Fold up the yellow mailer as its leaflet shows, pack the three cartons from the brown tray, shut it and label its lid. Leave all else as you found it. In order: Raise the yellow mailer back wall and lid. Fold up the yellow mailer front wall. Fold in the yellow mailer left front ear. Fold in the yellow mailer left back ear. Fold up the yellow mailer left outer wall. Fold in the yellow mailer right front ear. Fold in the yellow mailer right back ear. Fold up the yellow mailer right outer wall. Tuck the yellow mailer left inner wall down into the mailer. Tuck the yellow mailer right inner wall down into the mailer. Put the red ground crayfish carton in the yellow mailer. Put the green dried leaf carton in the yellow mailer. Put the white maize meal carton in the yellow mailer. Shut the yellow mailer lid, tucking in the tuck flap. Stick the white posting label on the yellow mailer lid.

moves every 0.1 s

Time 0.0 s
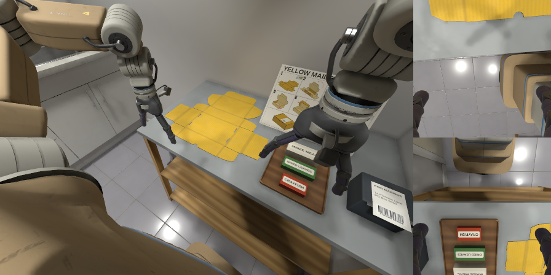C546 R549569296500600500419500559126t500426646i500574647e572491245 L459595353500600500580500441126t500575646i500426647e412513333 E536546

R500499498 L500498498
B500503500
B501510500
B503519501
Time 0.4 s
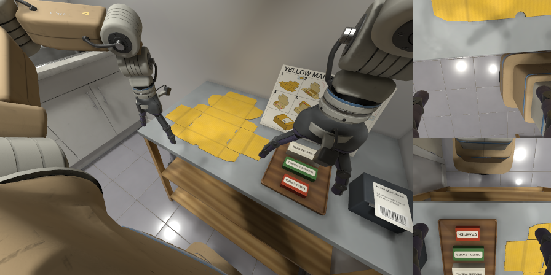C546 R548569296500600500419500559126t500426646i500574647e571491245 L459595353500600501580500441126t500575646i500426647e411513333 E536546

B504529502
L499500501 B505539502
B505548502
B506555502
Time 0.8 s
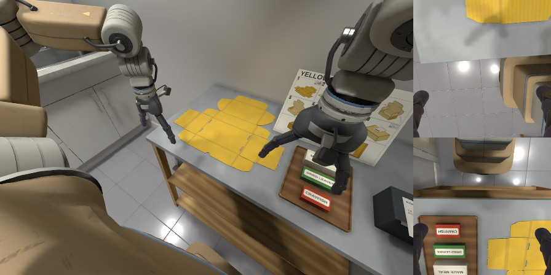C546 R548569296500600500419500559126t500426646i500574647e573491244 L459595353500600500580500441126t500575646i500426647e413513331 E536546

B507559502
B508564503
B508568503
B508569503
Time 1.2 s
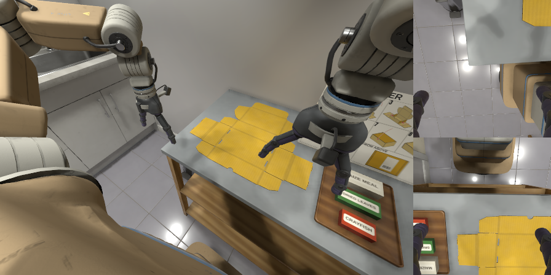C546 R548569296500600499419500559126t500426646i500574647e574491243 L459595353500600500580500441126t500575646i500426647e414513330 E536546

B508570503
B508567503
B508565503
B507559503
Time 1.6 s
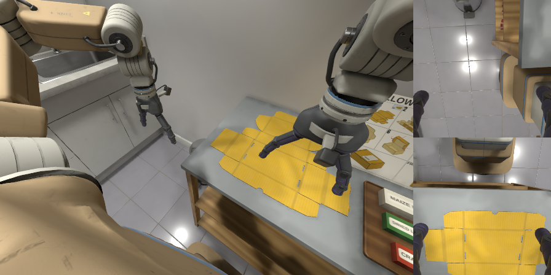C546 R549569296500600499419501559126t500426646i500574647e575491242 L459595353500600500581500441126t500575646i500426647e415512330 E536546

B506554503
B506546502
B505537502
B503529501
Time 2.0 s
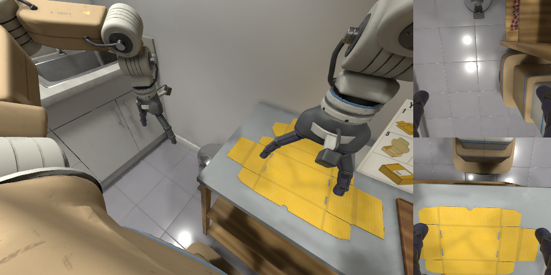C546 R549569296500600499419501559126t500426646i500574647e574491243 L460595353500600500580500441126t500575646i500426647e414512331 E536546

B502520501
B501510500
hold
hold
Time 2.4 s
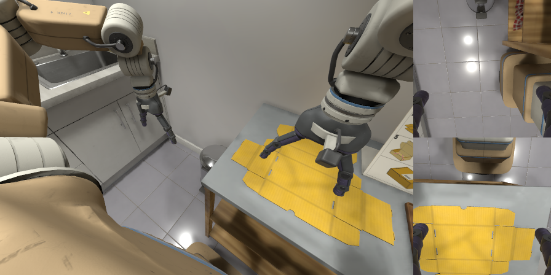C546 R549569296500600500419500559126t500426646i500574647e573491245 L459595353500600500580500441126t500575646i500426647e412512333 E536546

hold
hold
hold
R500502499e502511506 L500502499e500513504
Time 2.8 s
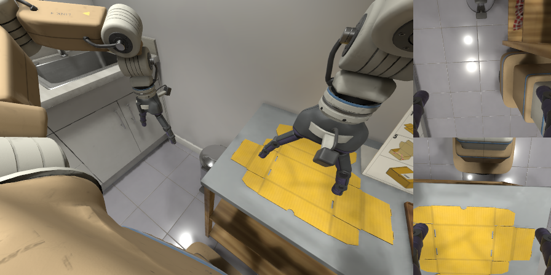C546 R549569296500600500419501559126t500426646i500574647e572491245 L459595353500600500580500441126t500575646i500426647e412513333 E536546

R501508498e506526512 L501507498e500522505
R501514497e505531512 L501513498e500522503
R501512497e501522507 L500511498e501515501
L500504498
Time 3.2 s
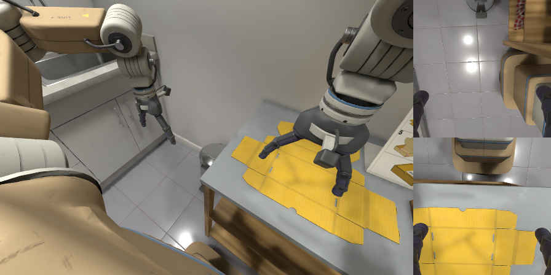C546 R548569296500600499419500559126t500426646i500574647e574496248 L459595352500600500580500441126t500575646i500426647e411515333 E536546

hold
R500499498
hold
L500499499
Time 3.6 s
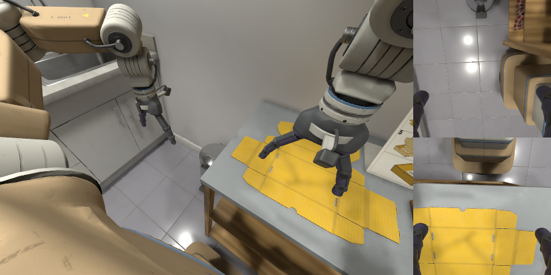C546 R548569296500600500419500559126t500426646i500574647e574496248 L459595353500600500580500441126t500575646i500426647e411516334 E536546

E498500
E482503
E453507
E418512
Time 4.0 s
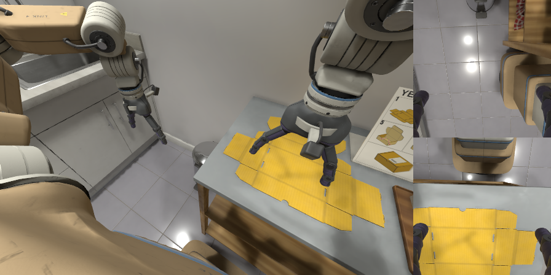C547 R541569301500600500414500550126t500426646i500574647e572496256 L446595348500600500586500449126t500575646i500426647e401516324 E530547

E392515
E381517
E391515
E416512
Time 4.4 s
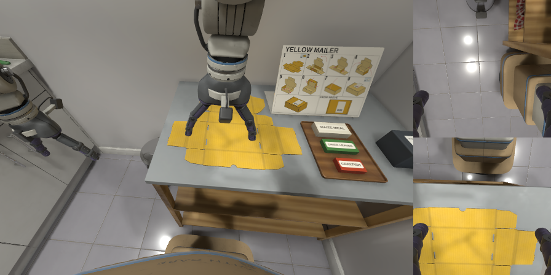C551 R505568312500600500400500505126t500426646i500574647e553495287 L399594311500600500600500494126t500575646i500426647e370514269 E502551

hold
hold
hold
hold
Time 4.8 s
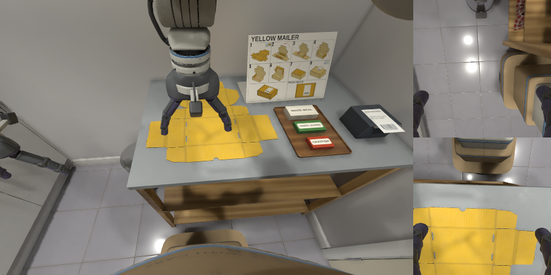C552 R496567313500600500400500493126t500426646i500574647e546495293 L391593299500600500600500506126t500575646i500426647e366514253 E496552

hold
hold
hold
R507503505501499502500t500509500i500491500 L508499506501493499500t500491500i500510500
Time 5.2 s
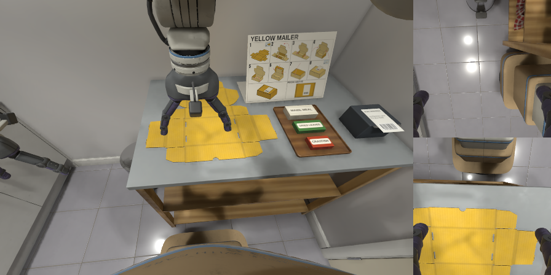C552 R496568313500600500400500493126t500426646i500573647e546495293 L391594299500600501600500507126t500574646i500426647e366514253 E495552

R513506512502497504500t500512500i500488500e519499507 L516500514502484497500t500488500i500512500
R520511520504496506500t500511500i500489500e530497508 L526502523503474494500t500489500i500511500
R525513525505495507500t500508499i500490499e537500511 L532502529505467492500t500492500i500511500
R526514527505494508500t500506500i500489500e539507514 L533502531504464491500t500494500i500511500
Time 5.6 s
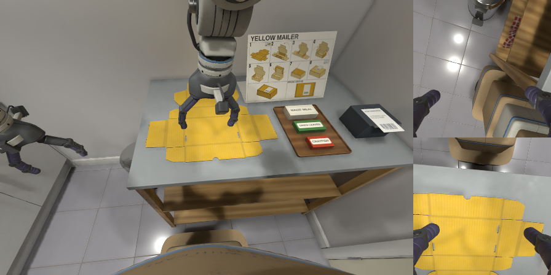C552 R504573322491599505401492486100t500441646i500558647e558494297 L402595309508599507588490546101t500560647i500442647e369513259 E495552

R526515528505494508500t500505500i500489500 L534502532503463490500t500495500i500511500
R526516528506494508500t500506500i500488500 L534503532502463489500t500494500i500511500
R527515528507494508500t500507500i500489500 L535503532502463488500t500493500i500511500
R527515528507494507500t500508500i500489500 L535503532501463487500t500492500i500511500
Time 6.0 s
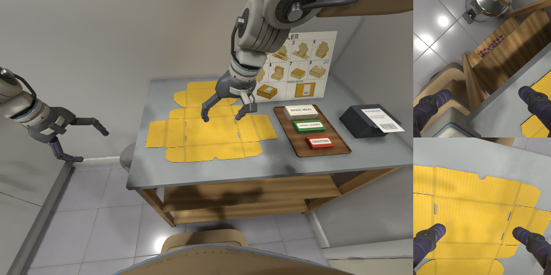C552 R514580335479597512404483476079t500448646i500544647e575500301 L417597323518597515549478584079t500552646i500456647e373515268 E495552

R526515528506494507500t500508500i500489500 L534502532500465487500t500492500i500511500
R526515528506495507500t500508500i500495500 L533502532499465486500t500492500i500505500
R527515529507495507500t500508500i500495500 L534503532497464485500t500492500i500505500e515509521
R527515528508494507500t500508500 L534503532496465484500t500492500
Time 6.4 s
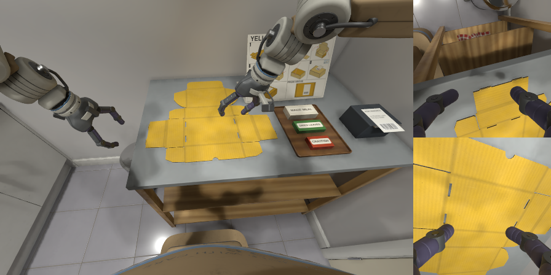C552 R525587348468593519409476466061t500459646i500536647e589507303 L431598338528593524496477597061t500541647i500464647e379519277 E495552

R526515528508494507500t500504500i500498500 L534503532496466483500t500496500
R525515528507495507500t500505500 L534503532496467483500t500495500
R526516528507495507500i500493499 L534503532495467482500t500496499i500507499
R526515528508495507500i500499500 L534503532493467481500i500500499
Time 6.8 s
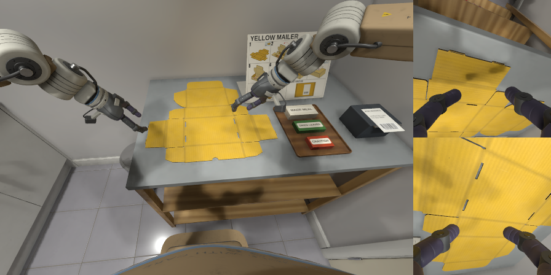C552 R535594360457587525415471456051t500464646i500532646e600516302 L446600352537587532446492584050t500535646i500468647e386526285 E495552

R525515528508495507500i500501500 L533503532492468481500t500499500i500499500
R525515528508495506500 L533503532492469480500
R525515527508496506500 L533503531492470479500
R520511522507497505500 L526502524493476483500
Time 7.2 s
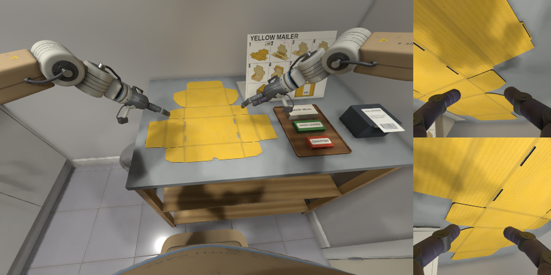C552 R545600372448580531421469447053t500465646i500534647e605525301 L460602365546580539418522552052t500535646i500466647e396534292 E495552

R515508515506498503500 L518501517495483488500
R507503507504499502500 L510499509497490493500
R502500501
hold
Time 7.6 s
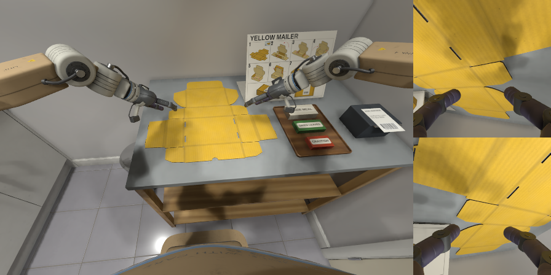C552 R548602376445577533423469445053t500465646i500534647e607529301 L464602369548578541414531541052t500535646i500466647e400538294 E495552

hold
hold
hold
R499498498 L499498498
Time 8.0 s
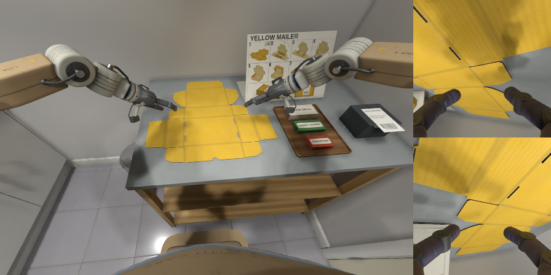C552 R548602376445577533423469445053t500465646i500534647e607529301 L464602369548577542414531541052t500535646i500466647e400538294 E495552

R498497497
L499498498
L499498498
hold
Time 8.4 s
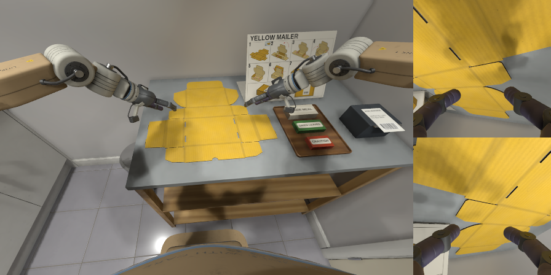C552 R548602375445577533423469445053t500465646i500534647e607529301 L463602369548577542414531541052t500535646i500466647e399538294 E495552

hold
R499504500 L500504499
R499511501 L499511501
R499519502 L499519502
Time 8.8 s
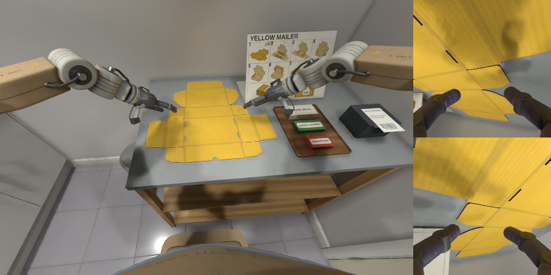C552 R548605376445577533423469445053t500465646i500534647e606531301 L463605370548578541414531541052t500535646i500466647e400539294 E495552

R499523502 L499523502
R499520501 L499520501
R500514499 L499515499
R499506498 L500507498
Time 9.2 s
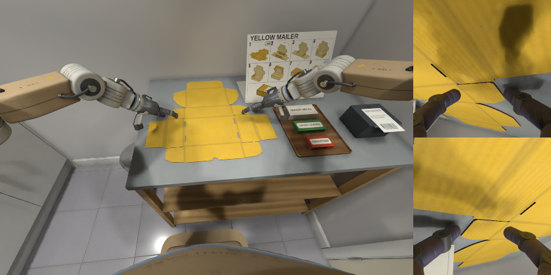C552 R547613377445577533423469445052t500465646i500534647e604536303 L463613370548577542414531541052t500534646i500466647e402544295 E495552

hold
L500502498
Rt500499500 Lt500501500
L500501497t500502500e503499502
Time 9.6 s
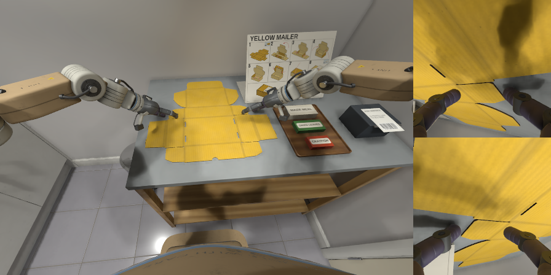C552 R548613377446577534422470445052t500466646i500534647e604536303 L463613371547577542414530541051t500534646i500466647e402544295 E495552

R497499494 L503499495e502498501
R494497490t500498501 L507497491e501498501
R492497487 L510497488500500499500
R491497484 L510497486
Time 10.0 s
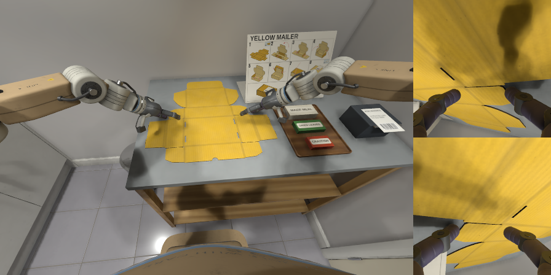C552 R545613374446577534422469445054t500464646i500534647e605535302 L466613367548577542414531541053t500536646i500466647e401543294 E495552

R491498483 L505498484
R492498482499499500500 L499498482499501500500t500499500
R492498480499498500500t500501500e503495498 L493498480
R490498477499498499500 L491498478499502500500
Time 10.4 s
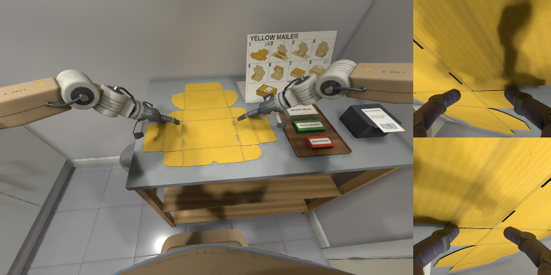C552 R542612366445577532423469444054t500464647i500534647e608534300 L465612360548578541414531542053t500535646i500466647e396544292 E495552

R490499477498497499500t500501499 L490499477498504501500
R490498476498496498500 L489499476497505501500
R491498477497494498500 L489498476497506502500
R491498477497493497500 L489498476497507502500
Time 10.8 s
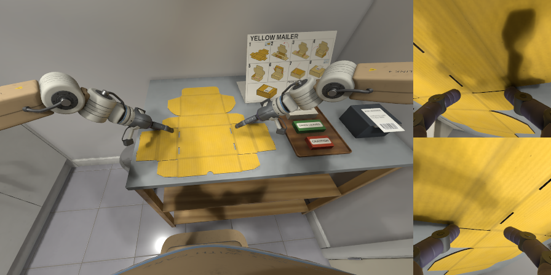C552 R538612356446580526426469440053t500465646i500534647e610532299 L461612350549580535417530547052t500535646i500466647e389543288 E495552

R491499477497492497500 L489499476496508503500
R491499477496491496500 L490499476495508503500
R491498477496490495500 L490498476495509504500
R491498478496490495500t500501501 L489498478495510504500
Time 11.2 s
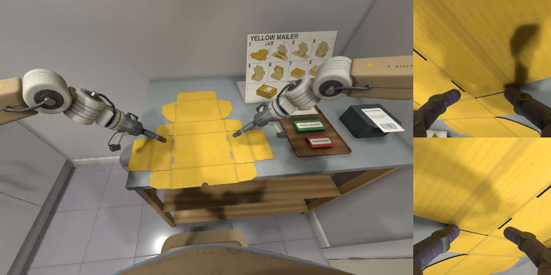C552 R534612347448584515433471432053t500464646i500534647e608529300 L456612340548584524422529555052t500535646i500466647e385540285 E495552

R493498483497492496500 L492499482496509504500
R496499488498494497500 L495498488497506503500
R499498493499497498500 L498497493
R500495497 L499495497e502494503
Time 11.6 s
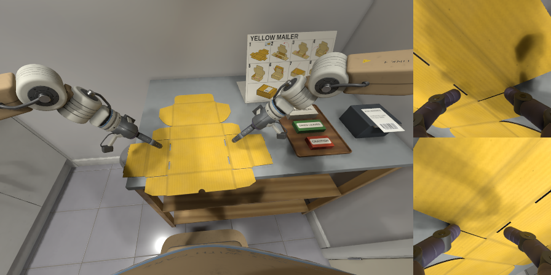C552 R533612343451587509437471428052t500465647i500534647e605527302 L454612336547587517425529560052t500535646i500466647e385538285 E495552

R501489500t500500499 L498489500
R502485501 L498485501
R501488500 L499488500
L500495499500501500500
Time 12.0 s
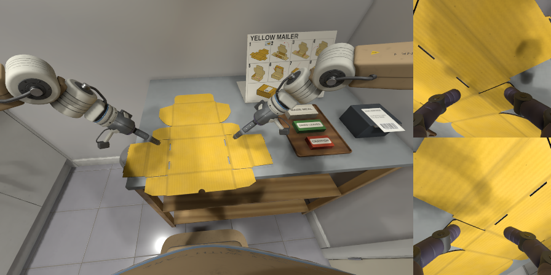C552 R533608343451587509436471428052t500465646i500534647e606525301 L453607336547587517425529560052t500535646i500466647e384534285 E495552

R500498500
hold
hold
hold
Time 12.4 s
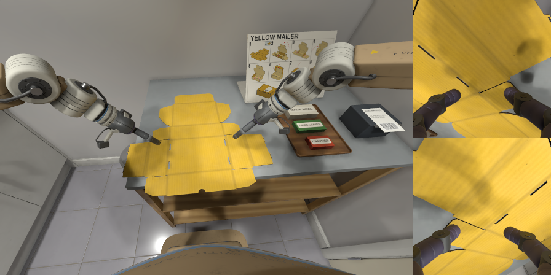C552 R533608343451587509436471428052t500465646i500534647e605524301 L454607337547587517426529560052t500535646i500466647e385534285 E495552

hold
R501499499 L501499499
hold
hold
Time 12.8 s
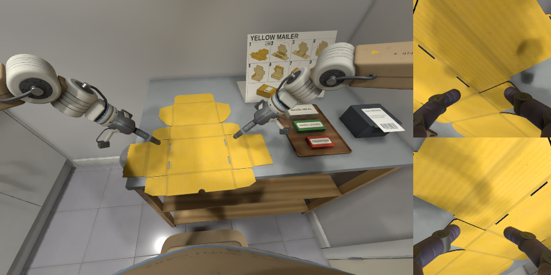C552 R533608343451587509436471428052t500465646i500534647e606525301 L454607337547587517426529560052t500535646i500466647e385534285 E495552

hold
R494493505501501500500t500504500i500495500 L498494510500497499500
R487488514503503501500e486494506 L495490522499493497500
R476489527507506502500t500504500i500495500 L494489532496484492500
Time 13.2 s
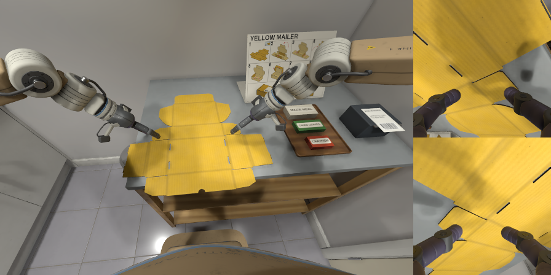C552 R529605348450586513435473429045t500468646i500531647e603523302 L452605343549585519422532554052t500535646i500466647e386534286 E495552

R468495537511510503500t500504500i500495500 L495491537493476488500
R464499542514512504500t500504500i500495500 L495494538491471484500
R461501544515513505500t500504500i500495500 L496494539490468482500
R458504537516512503500t500504500i500495500 L496495537489469481500
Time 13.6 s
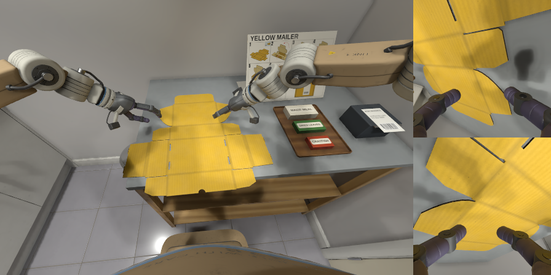C552 R514605367450579537425482437035t500473646i500525647e592528307 L451603360558576530419557512052t500535646i500466647e389539288 E495552

R454507530516511500500t500504500i500495500 L496495537488470479500
R450510524516510498500t500504500i500495500e441519508 L496497536488472478500
R451512518515509497500t500504500i500495500e437519503 L497500533489475480500
R464511511511507498500t500504500i500495500 L499506523491483485500
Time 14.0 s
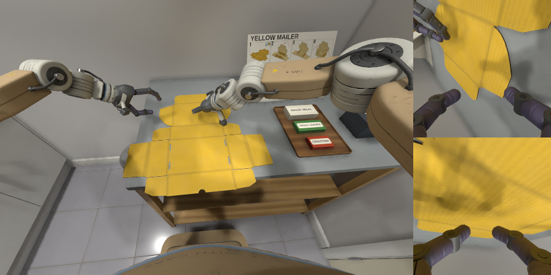C552 R494610377459570558417497445024t500478646i500519647e569535311 L450603376565564541442577472052t500535646i500466647e396546291 E495552

R481509504506504499500t500504500i500495500 L501511513495490491500
R493505501503502499500t500504500i500495500 L502507505
Rt500504501i500495500 L502502500
Rt500504501i500495500
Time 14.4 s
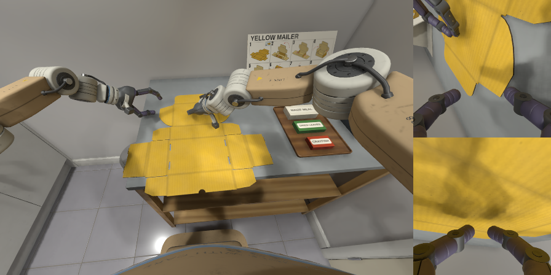C552 R491612379462569562415500447013t500483646i500513647e562539310 L450606378566562542448579467052t500535646i500466647e400549293 E495552

Rt500505500i500495500
Rt500506500i500495500
Rt500506500i500494500
Rt500505500i500494500 L502498497
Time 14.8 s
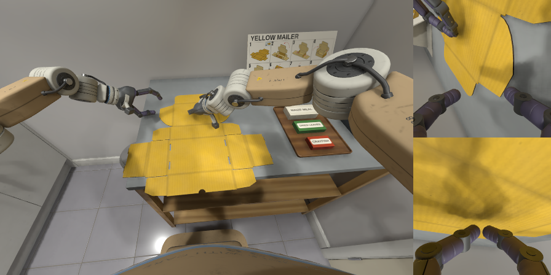C552 R491612379462569562415500447000t500490646i500507647e562539310 L450606378566562543448579467052t500535646i500466647e400549293 E495552

R502498499t500506500
Rt500507497i500490495 L502498497
Rt500517491i500476486
Rt500511495i500484492
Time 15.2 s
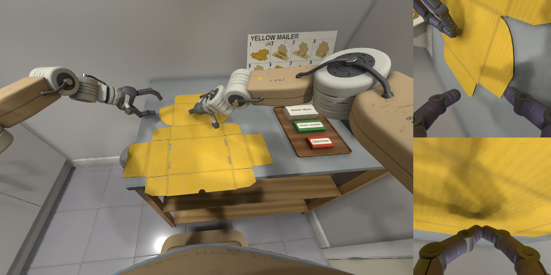C552 R491612379461569562415500447000t500494646i500505646e562539310 L450606378566562543448579467052t500535646i500466647e399549292 E495552

Rt500503499i500494498
R502501498i500495498 L502501497
R501506498t500503498 L503507497500499500500
R501509498t500503498 L504510497
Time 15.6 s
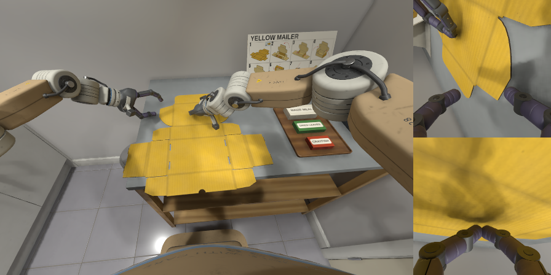C552 R491614379461569562415500447000t500493646i500506647e562539310 L451608378566562543448579466052t500535646i500466647e399550292 E495552

R501509498t500503498i500495497 L505506498
R501506498i500495498 L507502498
Rt500512494i500482490 L508500499
Rt500522488i500469480 L508499499
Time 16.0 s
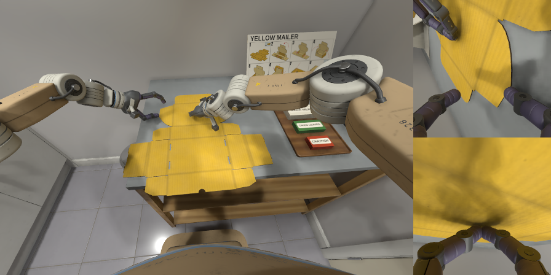C552 R491615379461568563415500447000t500493645i500505646e561541310 L453609378566562543448579466052t500535646i500466647e401552293 E495552

R502505498499499500500t500526484i500463473 L507498499
R501505497t500526484 L507496499
L507493498
L507491498
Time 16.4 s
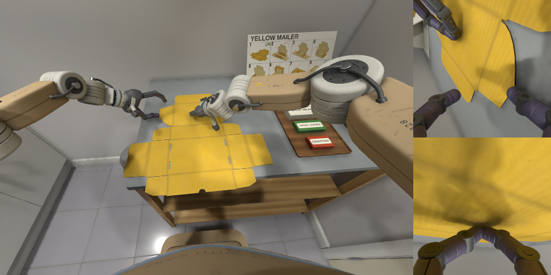C552 R491615379461567563415500447000t500494645i500504646e562541310 L454609379565562543448578466056t500538646i500466647e401551293 E495552

Rt500526485i500463474 L507488498
L508487499t500495500
L509487499t500493500
L511488499t500492500
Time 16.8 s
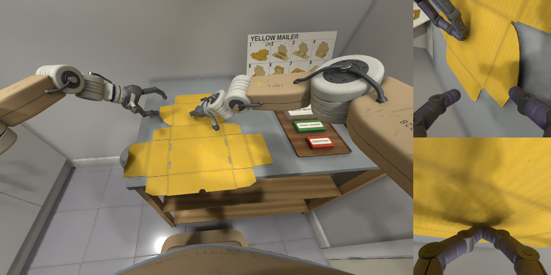C552 R491615380461567563415500447000t500494645i500504646e562541310 L455604379565563543447578466058t500541646i500466647e401549294 E495552

Ri500463473 L512488499t500490500
L513488499t500489500
L512489499t500489499
L513490500t500490499
